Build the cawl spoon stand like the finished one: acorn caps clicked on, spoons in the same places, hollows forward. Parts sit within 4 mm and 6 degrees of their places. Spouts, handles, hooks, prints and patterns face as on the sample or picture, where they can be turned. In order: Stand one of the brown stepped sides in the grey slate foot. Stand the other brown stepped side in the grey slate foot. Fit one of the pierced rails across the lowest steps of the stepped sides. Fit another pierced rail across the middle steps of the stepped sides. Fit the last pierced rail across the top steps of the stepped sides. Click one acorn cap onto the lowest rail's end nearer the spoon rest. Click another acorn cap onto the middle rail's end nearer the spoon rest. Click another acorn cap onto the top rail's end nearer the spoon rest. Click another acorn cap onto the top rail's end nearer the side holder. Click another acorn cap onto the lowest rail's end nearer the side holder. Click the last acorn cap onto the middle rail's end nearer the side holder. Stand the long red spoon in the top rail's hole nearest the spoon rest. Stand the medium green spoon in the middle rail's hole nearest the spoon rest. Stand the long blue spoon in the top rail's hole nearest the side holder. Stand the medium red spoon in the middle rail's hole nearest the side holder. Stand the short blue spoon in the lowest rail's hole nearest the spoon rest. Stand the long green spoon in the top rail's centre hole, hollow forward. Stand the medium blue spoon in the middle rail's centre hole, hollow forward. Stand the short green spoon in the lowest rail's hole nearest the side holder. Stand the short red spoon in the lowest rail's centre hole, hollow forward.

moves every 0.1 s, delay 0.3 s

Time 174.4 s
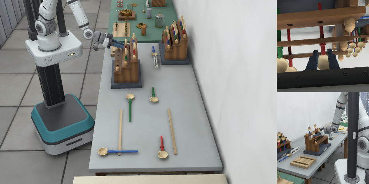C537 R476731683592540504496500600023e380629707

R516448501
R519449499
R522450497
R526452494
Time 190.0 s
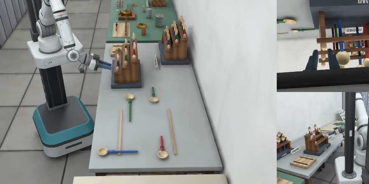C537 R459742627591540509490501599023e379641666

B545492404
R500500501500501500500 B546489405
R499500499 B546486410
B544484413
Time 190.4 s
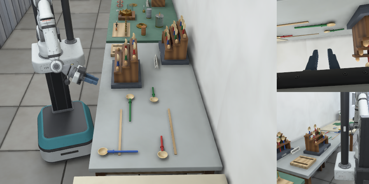C537 R439742586591540488513501599023e370641642

B541481421
B538478432
B533475441
B528472453
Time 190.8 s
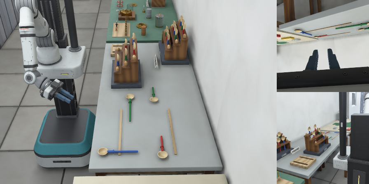C537 R412742551585540467536501593023e359641624

R501500501 B522470467
R501500502500499500500 B517468479
B512466491
B508465503
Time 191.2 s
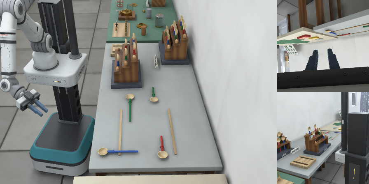C537 R385742527578540452552500585023e346641608

R502499501 B510465506
B517465506
B526465511
B533466515
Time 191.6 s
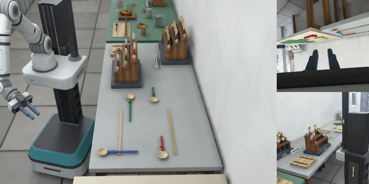C537 R377742523576540449556501583023e340641603

B539467517
B544467517
B548468518
B551469518
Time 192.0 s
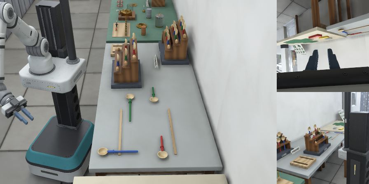C537 R372742511575540448557500582023e337641592

B552469518
B551470518
B548470518
B544471519
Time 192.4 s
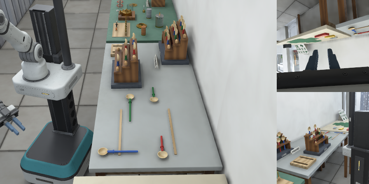C537 R367742492575540448557500582023e332641573

B538471519
B532472519
B524472519
B516472519
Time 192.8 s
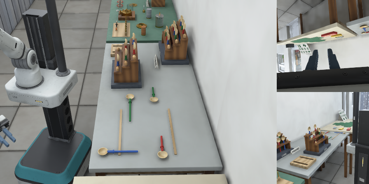C537 R363743478575540448557500582023e328641561

B509472521
B507472525
B508473525
R500500499 B510473532
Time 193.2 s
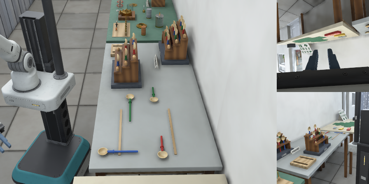C537 R363742471576540449556500583023e327641552

B512473544
B514474555
R501500500 B516475569
B517476584
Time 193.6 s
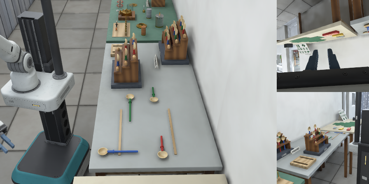C537 R366742470577540450554500584023e328641551

B519477595
R501500500 B521479603
B523480612
R501500501 B524482620
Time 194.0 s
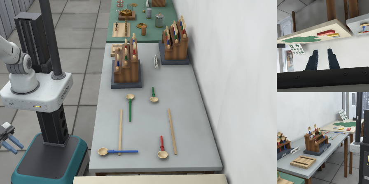C537 R381742469582540458545500589023e334641545

B525484627
R501500500 B526486632
B526489637
R501501500500499500500 B526492642
